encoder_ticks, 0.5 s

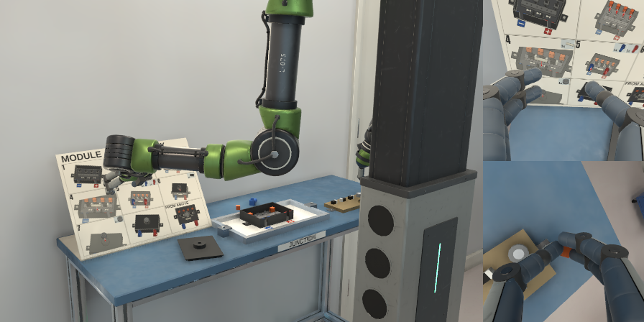R joints 44 2 84 23 -76 59, 421 -542 931, 14 -48 -86, -44 -81 38, 0, tips 0 -9 144, 12 3 144, -12 13 147. L joints 47 -5 97 64 -95 25, 501 402 1059, 82 -3 -58, -3 -100 0, 50, tips 0 34 146, 12 -33 146, -12 -33 147. Torso joints 845. Base. Camera -689 899 1434, 78 -58 -24, -60 -80 0
2553,2068,3006,2312,1179,2724,0,0,-9,144,12,3,144,-12,13,147,2583,1996,3154,2776,965,2331,50,0,34,146,12,-33,146,-12,-33,147,845,0,0,2048

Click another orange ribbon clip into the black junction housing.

2402,1971,3127,2311,1011,2396,0,0,-4,142,12,2,143,-12,4,144,2582,1997,3153,2776,965,2331,50,0,35,146,12,-32,147,-12,-32,147,845,0,0,2048
